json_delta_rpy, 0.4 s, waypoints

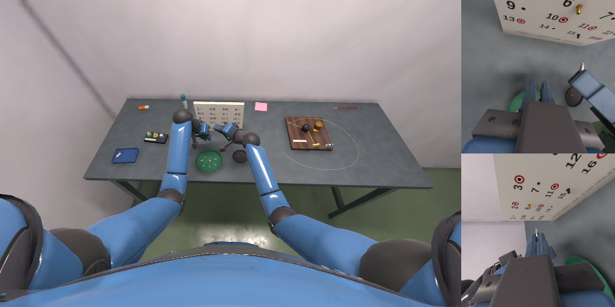R 665 85 135, 64 68 -36, 0 -46 -89, 4. L 641 137 89, 31 -28 -91, -12 -96 26, 14. Camera 101 3 759, 55 2 -83, 3 -100 0

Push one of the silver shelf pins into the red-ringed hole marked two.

{"right": {"position": {"x": 43.7, "y": 20.0, "z": 33.1}, "rotation": {"roll": 0.0, "pitch": 0.0, "yaw": -0.5}, "grip": 0.00}, "left": {"position": {"x": -83.7, "y": 7.2, "z": -35.7}, "rotation": {"roll": 11.8, "pitch": -2.3, "yaw": -5.7}}}
